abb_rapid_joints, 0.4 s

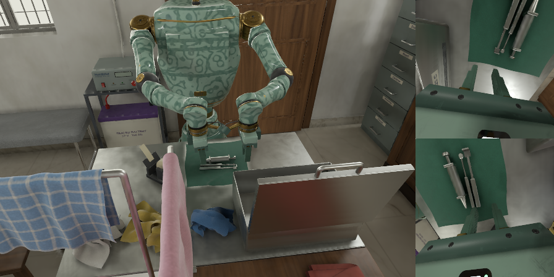R joints 70 -3 -61 51 90 -111 -12, 563 6 83, -1 8 -100, 100 6 0, 31. L joints 66 21 -58 71 98 -121 -6, 566 167 90, 0 0 -100, -100 -6 0, 33. Torso joints 337. Base. Camera 1381 25 769, -81 0 -59, 3 100 -3
T_ROB_R: MoveAbsJ [69.8,-3.0,-60.5,51.1,89.7,-111.1,-11.8], vmax, fine, tool0;
T_ROB_R: g_MoveTo 31.1;
T_ROB_L: MoveAbsJ [66.2,21.0,-58.0,71.0,97.6,-120.7,-5.7], vmax, fine, tool0;
T_ROB_L: g_MoveTo 32.7;
Set_torso [337.3];
Set_base [0.0,0.0,0.0];

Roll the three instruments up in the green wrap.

T_ROB_R: MoveAbsJ [71.2,-3.6,-60.5,47.6,88.7,-110.7,-14.2], vmax, fine, tool0;
T_ROB_L: MoveAbsJ [66.9,17.6,-58.2,66.5,94.6,-118.5,-8.3], vmax, fine, tool0;
